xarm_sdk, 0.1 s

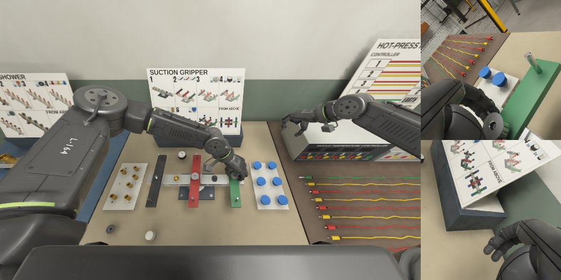R 508 -327 222, 0 0 -100, 77 64 0, 40, tips 13 13 105, 20 65 106, 5 65 105, -9 34 55, -18 33 50. L 360 -96 118, 2 2 -100, 33 94 2, 28, tips 14 -20 104, 21 -61 106, 5 -61 105, -8 -33 50, -18 -33 46. Base. Head 0 52. Camera 129 -1 649, 61 0 -79, 0 -100 0
right.set_servo_cartesian([508.4, -327.5, 221.9, -180.0, -0.3, 130.0])
right.set_gripper_position(420)
right.move_thumb(12.6, 12.8, 104.5)
right.move_index(20.1, 65.5, 105.5)
right.move_middle(5.5, 65.0, 104.9)
right.move_ring(-8.5, 34.2, 55.4)
right.move_little(-17.7, 33.3, 49.9)
left.set_servo_cartesian([359.5, -95.5, 117.5, 178.8, 0.7, 160.8])
left.set_gripper_position(300)
left.move_thumb(14.5, -20.0, 104.4)
left.move_index(20.5, -61.3, 105.6)
left.move_middle(5.0, -60.8, 104.9)
left.move_ring(-8.0, -33.4, 50.3)
left.move_little(-18.1, -33.3, 45.7)
base.move(0.0, 0.0, 0.0)
head.move(-0.1, 52.1)

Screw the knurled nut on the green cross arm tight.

right.set_servo_cartesian([508.6, -329.1, 221.2, -180.0, -0.4, 130.0])
right.move_index(20.1, 65.6, 105.5)
right.move_middle(5.4, 65.1, 104.9)
right.move_ring(-8.6, 34.4, 55.5)
right.move_little(-17.4, 33.3, 50.1)
left.set_servo_cartesian([356.0, -96.1, 118.5, 179.6, 0.0, 182.0])
left.set_gripper_position(310)
left.move_thumb(14.4, -19.4, 104.5)
left.move_index(20.4, -62.0, 105.5)
left.move_middle(5.0, -60.9, 104.8)
left.move_little(-17.4, -33.0, 45.4)
base.move(-0.2, 0.0, 0.0)
head.move(0.0, 52.0)
